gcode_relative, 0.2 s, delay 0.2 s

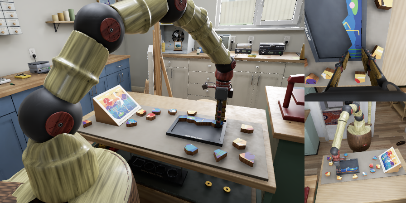R 543 -496 905, 0 0 -100, 95 -32 0, 43. Base. Camera -326 -277 1359, 92 11 -38, 11 -99 -3

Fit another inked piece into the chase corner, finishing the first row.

G91 G1 X0.0 Y0.0 Z0.0 A0.0 B0.0 C0.0 S57.7
